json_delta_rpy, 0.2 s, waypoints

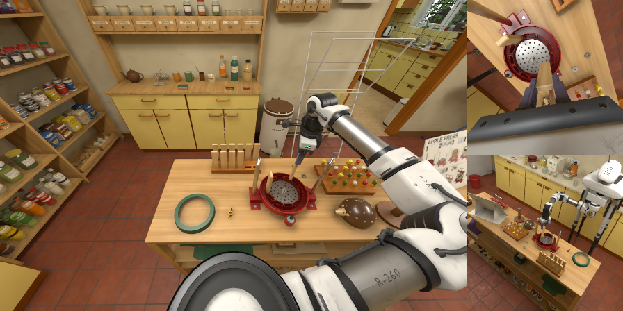R 687 -257 230, 0 1 -100, 95 -31 0, 29. Base. Head 0 44. Camera 252 0 667, 72 0 -69, 0 -100 0

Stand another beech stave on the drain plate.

{"arm": {"position": {"x": -24.7, "y": -32.5, "z": -1.6}, "rotation": {"roll": -0.3, "pitch": -0.1, "yaw": 13.8}, "grip": 0.19}, "base": {"forward": 0.0, "left": -0.1, "turn_left": 0.0}}
